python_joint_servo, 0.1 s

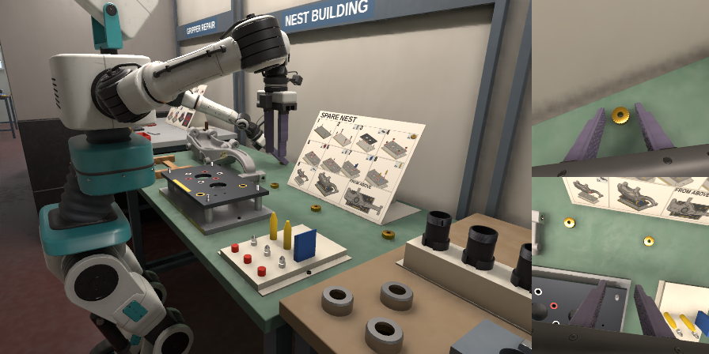R joints 119 51 -110 106 -72 88 52, 438 -243 169, 0 0 -100, 0 -100 0, 50. L joints 85 20 -115 50 -97 23 28, 775 169 1, 68 -19 -71, -27 -96 0, 53. Torso joints 329. Base. Camera -113 -1013 384, 53 79 -30, 83 -56 0
right.servo_j([2.071, 0.882, -1.914, 1.852, -1.260, 1.538, 0.913])
right.gripper.move(0.050)
left.servo_j([1.481, 0.350, -2.016, 0.869, -1.696, 0.405, 0.496])
left.gripper.move(0.053)
torso.move(0.329)
base.move(0.000, 0.000, 0.000)

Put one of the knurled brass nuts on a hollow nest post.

left.servo_j([1.481, 0.350, -2.016, 0.869, -1.697, 0.405, 0.498])
left.gripper.move(0.013)
